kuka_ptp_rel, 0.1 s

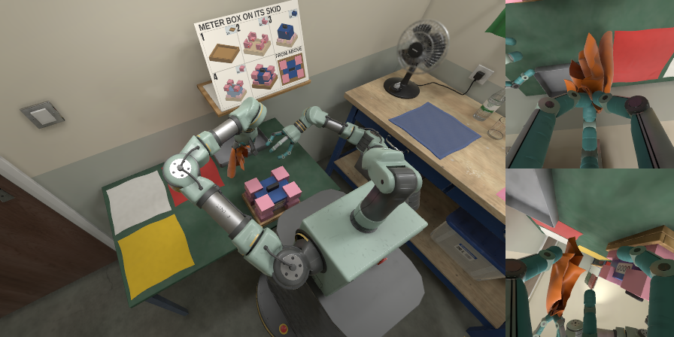R joints 60 40 -56 88 134 -78 -123, 544 -85 125, 1 84 -54, -100 3 3, 80, tips 0 -48 147, 41 24 147, -41 24 147. L joints 109 26 -88 103 -128 111 154, 538 86 277, 37 0 -93, -37 92 -14, 1, tips 0 11 145, 5 -3 143, -6 -4 143. Torso joints 322. Base. Camera -51 368 993, 51 -29 -81, -50 -87 0

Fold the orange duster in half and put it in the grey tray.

R: GRIP(79.8)
L: PTP_REL {A1 -0.15, A2 -0.10, A3 0.28, A4 -0.04, A5 -0.42, A6 0.57, A7 2.21}
L: GRIP(17.2)
